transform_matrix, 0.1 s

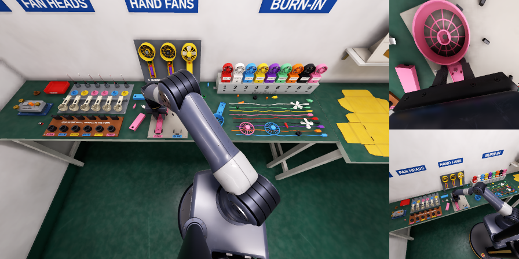R 474 428 18, 0 0 -100, 10 -99 0, 33. Base. Camera 7 163 743, 49 6 -87, 11 -99 0
matrix: 0.995 0.105 -0.003 0.474 0.105 -0.995 -0.001 0.428 -0.003 0.000 -1.000 0.018; gripper: 0.033
base: 0.000 0.000 0.000

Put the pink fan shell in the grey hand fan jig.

matrix: 0.994 0.105 -0.005 0.474 0.105 -0.994 -0.002 0.428 -0.005 0.001 -1.000 0.018; gripper: 0.049
